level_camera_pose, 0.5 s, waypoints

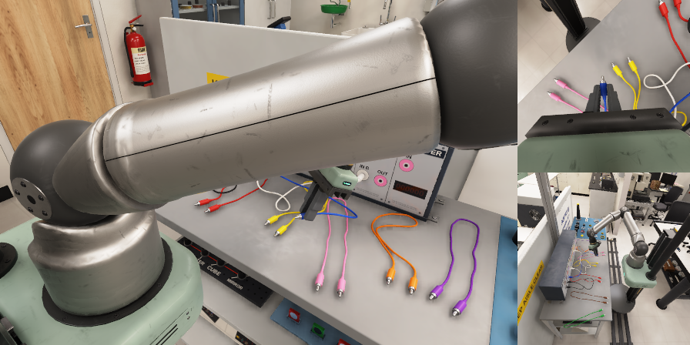R 106 407 501, -36 93 -11, -28 0 96, 12. Base. Camera 1306, 0 53 85, 100 -1 0
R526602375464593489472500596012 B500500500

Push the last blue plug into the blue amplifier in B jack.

R521599388468592520552500585000
